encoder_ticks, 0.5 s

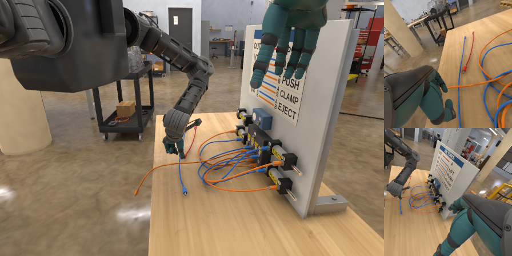R joints 107 62 -94 95 -53 75 148, 512 -243 513, -17 7 -98, 39 92 0, 96, tips 15 -12 123, 21 106 124, 4 106 125, -13 107 122. L joints 54 35 -108 119 -117 102 53, 229 178 97, 19 7 -98, 69 -72 8, 9, tips 17 -30 107, 18 -65 108, 6 -43 74, -10 -40 66. Torso joints 570. Base. Camera 478 -629 575, -22 90 -38, 97 24 0
3266,2756,979,3125,1446,2896,3733,96,15,-12,123,21,106,124,4,106,125,-13,107,122,2668,2447,815,3398,713,3213,2646,9,17,-30,107,18,-65,108,6,-43,74,-10,-40,66,570,0,0,2048

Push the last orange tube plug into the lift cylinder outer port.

3266,2756,979,3124,1446,2896,3733,96,15,-12,123,21,106,124,4,106,125,-13,107,122,2569,2468,763,3405,669,3169,2752,9,17,-30,107,17,-64,108,6,-44,75,-10,-40,66,570,0,0,2048
